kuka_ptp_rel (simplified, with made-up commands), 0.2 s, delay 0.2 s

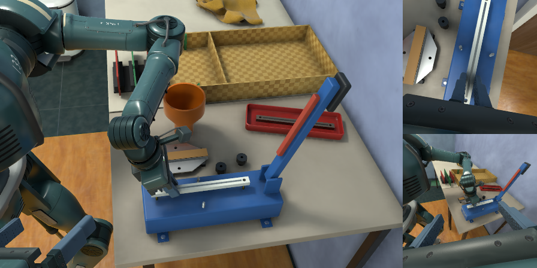R joints 18 60 31 126 -48 88 -46, 301 -243 359, 20 90 -39, 93 -5 37, 110. L joints 85 17 -91 113 -116 98 111, 416 27 98, 36 12 -92, 30 -96 -1, 16. Torso joints 430. Base. Camera 517 -490 847, -6 67 -74, 99 13 4

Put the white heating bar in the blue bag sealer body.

L: PTP_REL {A1 -0.43, A2 -0.33, A3 -0.38, A4 -0.45, A5 -0.56, A6 -0.33, A7 0.04}
L: GRIP(10.0)
